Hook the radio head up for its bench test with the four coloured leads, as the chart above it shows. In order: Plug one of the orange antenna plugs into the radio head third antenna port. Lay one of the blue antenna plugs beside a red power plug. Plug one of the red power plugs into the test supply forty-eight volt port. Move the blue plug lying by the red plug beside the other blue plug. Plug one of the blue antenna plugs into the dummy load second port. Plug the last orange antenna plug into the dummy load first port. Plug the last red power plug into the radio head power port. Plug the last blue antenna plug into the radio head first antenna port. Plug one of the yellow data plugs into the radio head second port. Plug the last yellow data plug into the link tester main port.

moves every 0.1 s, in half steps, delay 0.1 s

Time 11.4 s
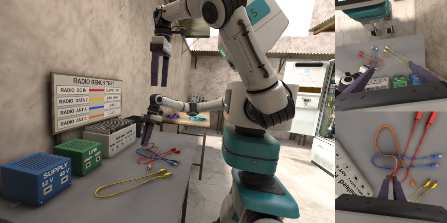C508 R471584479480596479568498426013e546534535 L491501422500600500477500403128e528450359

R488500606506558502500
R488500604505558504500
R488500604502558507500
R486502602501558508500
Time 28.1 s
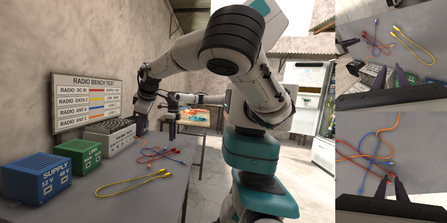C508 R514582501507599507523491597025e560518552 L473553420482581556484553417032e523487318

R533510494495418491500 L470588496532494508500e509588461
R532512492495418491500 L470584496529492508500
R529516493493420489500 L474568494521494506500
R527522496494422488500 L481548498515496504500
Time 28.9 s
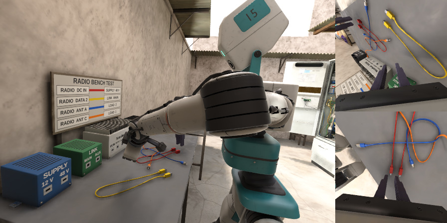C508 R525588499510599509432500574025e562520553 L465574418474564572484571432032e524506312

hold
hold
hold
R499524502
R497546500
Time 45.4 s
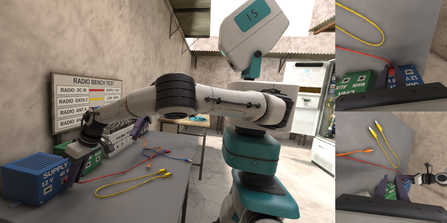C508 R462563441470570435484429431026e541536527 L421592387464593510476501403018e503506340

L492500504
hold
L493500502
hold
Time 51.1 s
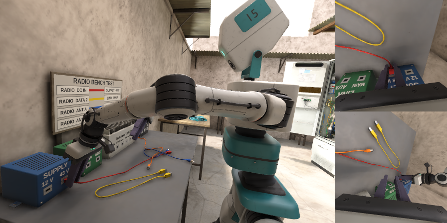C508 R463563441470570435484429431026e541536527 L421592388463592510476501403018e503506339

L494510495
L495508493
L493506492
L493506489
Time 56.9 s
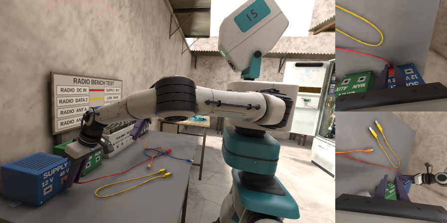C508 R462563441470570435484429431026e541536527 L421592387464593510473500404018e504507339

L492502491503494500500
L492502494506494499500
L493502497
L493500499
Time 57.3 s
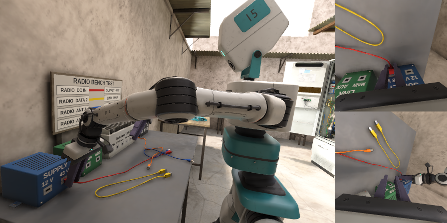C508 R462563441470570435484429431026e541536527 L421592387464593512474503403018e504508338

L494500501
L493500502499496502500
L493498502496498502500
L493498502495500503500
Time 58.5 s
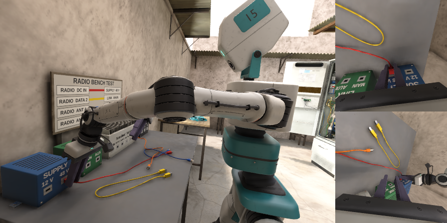C508 R462563441470570435484429431026e541536527 L421592387465593509475500403018e503507340

L488482496
L488480496
L487480497
L487484500
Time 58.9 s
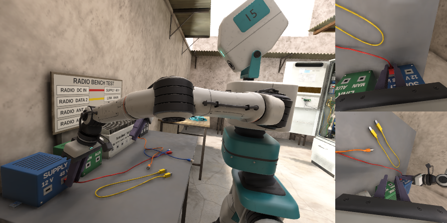C508 R462563441470570435484429431026e541536527 L421591387466594509475500403018e503507340

L486486501502496507500
L486486501505498507500
L486488501
hold
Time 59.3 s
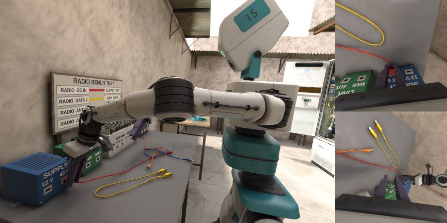C508 R462563441470570435484429431026e541536527 L421591387466594510475501403018e503508340

L486488501502498507500
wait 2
L479486504
L473486504
L472488506
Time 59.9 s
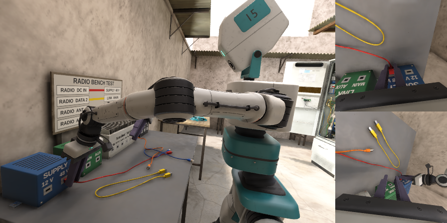C508 R463563441470570435484429431026e541536527 L421591387467594510476502403018e503508341

hold
L473488504
hold
L473488504
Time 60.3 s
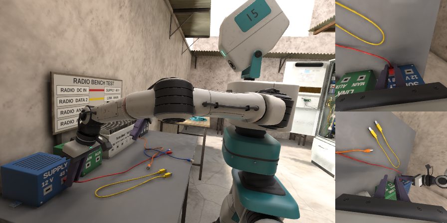C508 R463563441470570435484429431026e541536527 L420591388467594510476501403018e503508341

L471488504
L467486506
hold
hold
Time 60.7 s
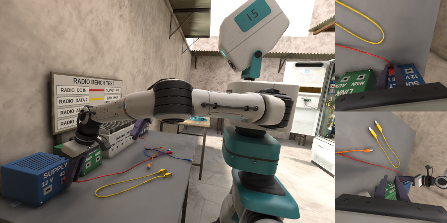C508 R463563441470570435484429431026e541536527 L419591388468594509476502403018e502509343

L477488502
L487488500
L489488501
hold
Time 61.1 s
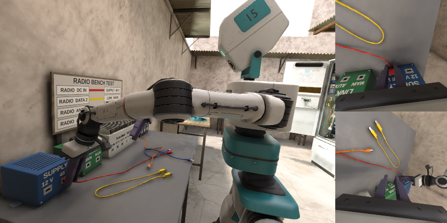C508 R462563441470570435484429431026e541536527 L419592388466593510476501403018e503508341

hold
L500500500500500500500
hold
hold
hold
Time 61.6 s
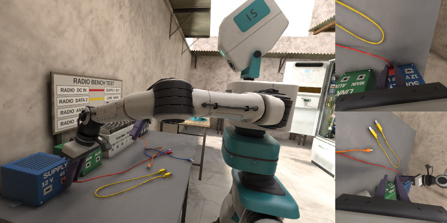C508 R462563441470570435484429431026e541536527 L419592388466593510476501403018e503509341

L500500500500500500513
hold
hold
hold
R508504509506496502503 L503484500500500503500
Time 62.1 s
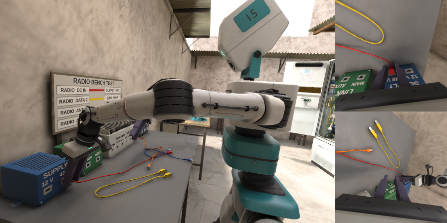C508 R462563441470570435484429431026e541536527 L419592388466593510476501403031e503509341

R526516531518484507500 L511448496501500506500
R543526555530472511500 L519418492
R556532571538462513500 L526414490
R561538580544456512500 L525434492e519468474
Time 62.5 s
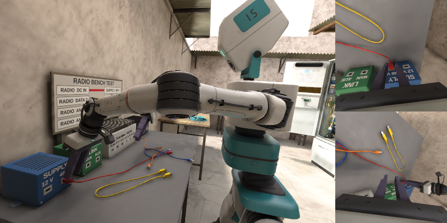C508 R469567449475578443499441419028e544533533 L422579387463592510476501403031e507502334

R563540582544454510500 L514468496e509480489
R564540583542452508500 Le503490500
R564540583542450506500
R564540583540448502500
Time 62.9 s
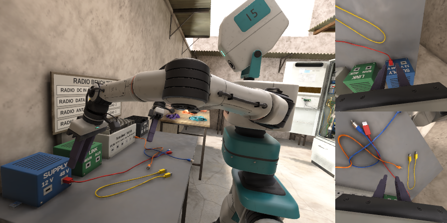C508 R483576468484592464535472411029e549530541 L425573386463592510476501403031e508499332

R565538581538448497500
R563538582538448495500e520480524
R563538582536446491500
R558536575532452490500
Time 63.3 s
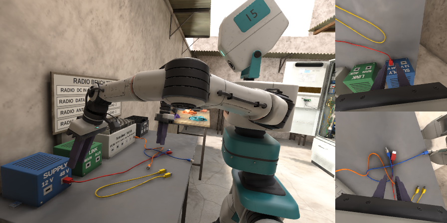C508 R498585486495599489568495427029e554526546 L425573386463593510476501403031e508499332

R546528558522466492500
R531518538512480494500
R515508517505490497500
L500500500
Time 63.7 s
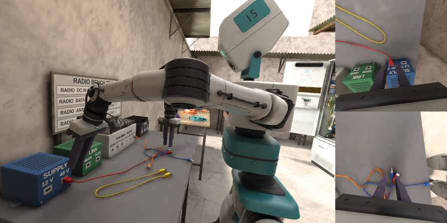C508 R506590497501600503583500444029e558526549 L425573386463593510476501403031e508499333

R498500499
hold
hold
R500500500500502500494
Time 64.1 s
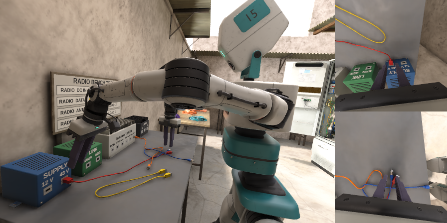C508 R506590497502600503584500445029e557526549 L425573386463593510476501403031e508499333

hold
R500500500500500500500
hold
hold
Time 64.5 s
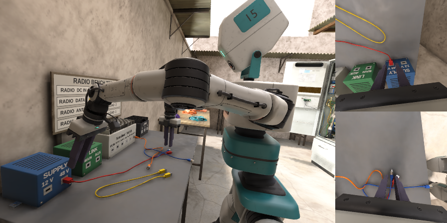C508 R506590497502600503583500445023e557526549 L425573386463593510476501403031e508499333

R505510509500492500500
R514520521500484500500
R514532521500482500500
R509540515500484500500
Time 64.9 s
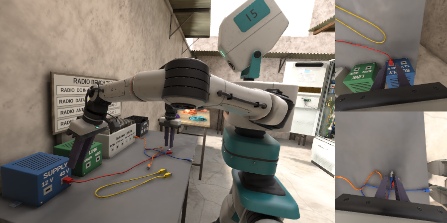C508 R508593500502600503587500451023e561528551 L425573386463592510476501403031e508499333

R504534508
R500522503
R502510501
hold
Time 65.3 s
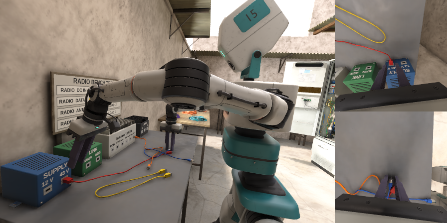C508 R509600502502600503590500456023e562530551 L425573386463593510476501403031e508499333

hold
R498500499500500500477
hold
hold
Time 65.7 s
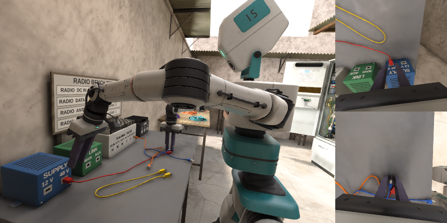C508 R509600502502600503590500456014e562530551 L425573386463593510476501403031e508499333

hold
hold
hold
R503474497500510500500
R507450488500526500500
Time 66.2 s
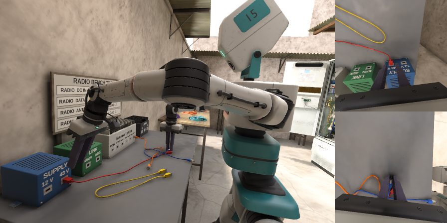C508 R509598501502600503588500453014e562529551 L425573386463593510476501403031e508499333

R519454464500546500500
R531472440500564500500
R534486427500572500500e471502479
R532494423498574499500e466512469
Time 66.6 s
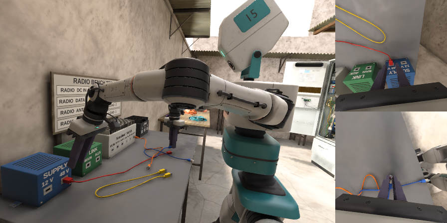C508 R515590490502600502560501420014e558528548 L425573386463593510476501403031e508499333

R526500421498574499500e462522461
R520504415498574499500e457520455
R514504416500574500500
R509510419500572500500
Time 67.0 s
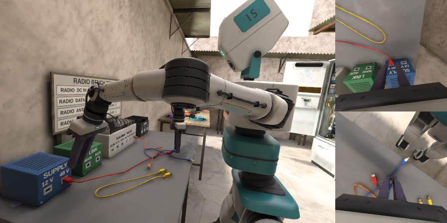C508 R520591471503600501507501400014e548533539 L425573386463593510476501403031e508499333

R505528437498560499500
R504544460497544500500
R502540481499524502500
R501526496
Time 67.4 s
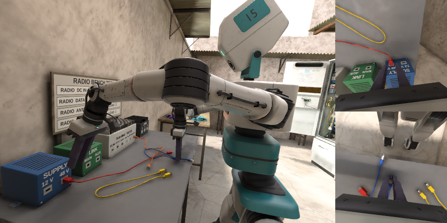C508 R521598461504600499473500404014e545539531 L425573386463593510476501403031e508499333

R500512500
hold
hold
R500500500500500500513
hold
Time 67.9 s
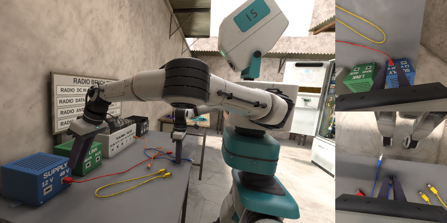C508 R521600461503600499473500404014e545540532 L425573386463593510476501403031e508499333

hold
hold
hold
hold
R500496500
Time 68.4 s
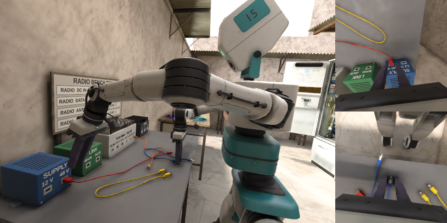C508 R521600461503600499473500404027e545540532 L425573386463593510476501403031e508499333

R500480500
R500464500
R500458500
R500462500
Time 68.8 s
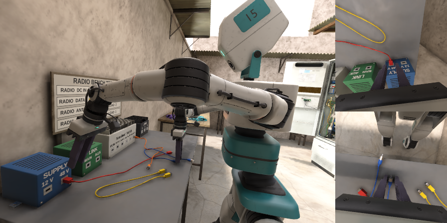C508 R521595461503600499473500404027e544537532 L425573386463593510476501403031e508499333

R498476499
R500492500
hold
hold
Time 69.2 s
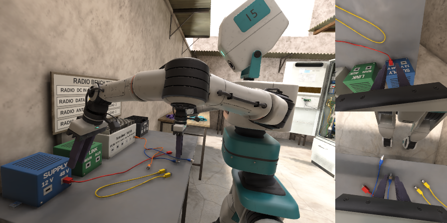C508 R520590461503600499473500404027e543536531 L425573386463593510476501403031e508499333

R500492500497476497500
R500484500494448495500
R500478500492432494500
R502476501488422493500
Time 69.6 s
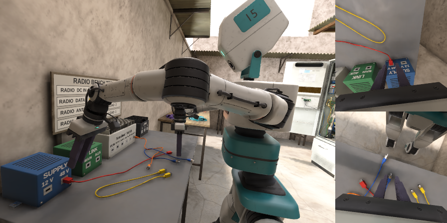C508 R520587461507600497506497400027e543534532 L425573386463593510476501403031e508499333

R506476502487418494500
R511480506485418496500
R516486508484418495500
R522490510483418496500
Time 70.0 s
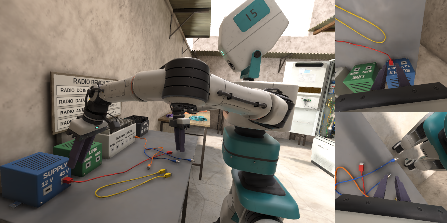C508 R523583462515599492563485424027e544532534 L425573386463592510476501403031e508499333

R524496512481418498500
R524500512478418498500e515500517
R524502512477420500500
R522504510476420501500
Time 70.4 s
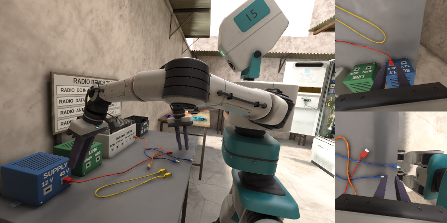C508 R528582465522597488595476479027e548532538 L425573386463593510476501403031e508499333

R522506510474420500500
R522508510473420501500
R520512511472422503500
R520514511469422503500
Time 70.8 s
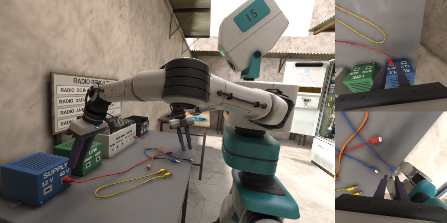C508 R533584467530594484589479542027e551536541 L425573386463593510476501403031e508499333

R518516509468422505500
R516518508468426505500
R515518507475444505500
R513516506483464505500
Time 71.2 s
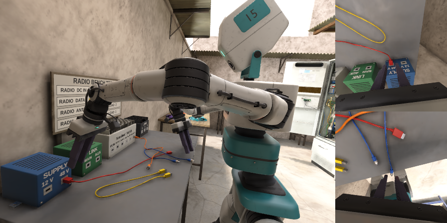C508 R537588469536591480555496583027e556539543 L425573386463593510476501403031e508499332

R509510505492482501500
R503504503497494500500
hold
hold
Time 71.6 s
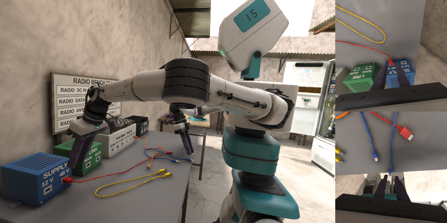C508 R538589470537591480548500588027e557540543 L425573386463593510476501403031e508499333

hold
R498524496
R497546495
R498546496
R500532500
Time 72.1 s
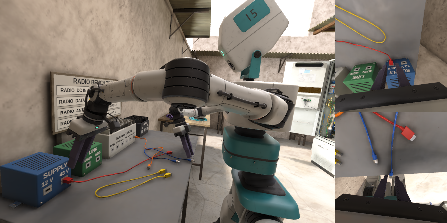C508 R538596469537591480548500588027e558543542 L425573386463593510476501403031e508499333

R500516500
R500504500
hold
R500500500500500500473
hold
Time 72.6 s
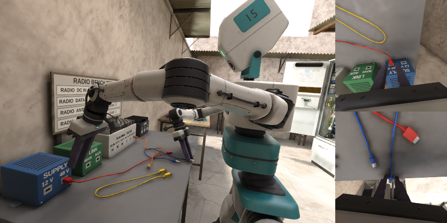C508 R537599469537591480548500588027e558544542 L425573386463593510476501403031e508499333

hold
hold
hold
hold
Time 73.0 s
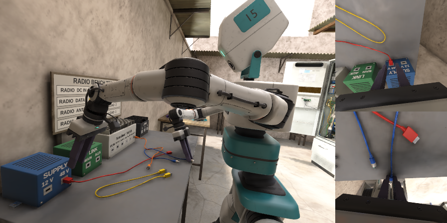C508 R537599469537591480548500588013e558544542 L425573386463593510476501403031e508499333

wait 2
R500470503504506501500e493480505
R497440510509516502500
R484436536516534503500
R468448564523550503500
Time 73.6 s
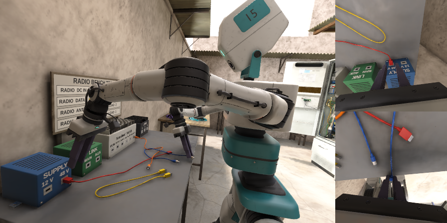C508 R537590471534592481556497583013e558538545 L425573386463593510476501403031e508499333

R456466583525558505500
R453482590523560506500
R450492593522562508500
R449496595521564509500
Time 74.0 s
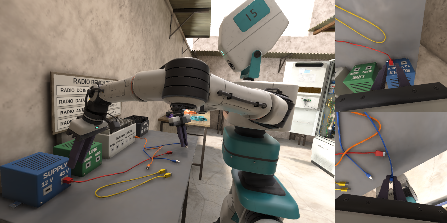C508 R527584490522596485587487548013e566531553 L425573386463593510476501403031e508499333

R450498596518564509500
R450498596517564511500
R449496595516566513500
R447496594513568513500
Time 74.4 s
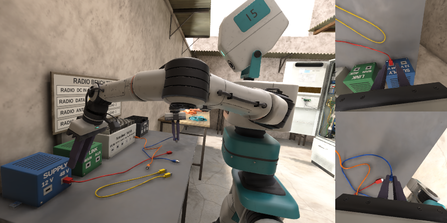C508 R516583511509599490600491499013e574528558 L425573386463592510476501403031e508499333

R447498594510568513500
R447500594507568516500e524486512
R447500594506570518500
R446498592503570518500
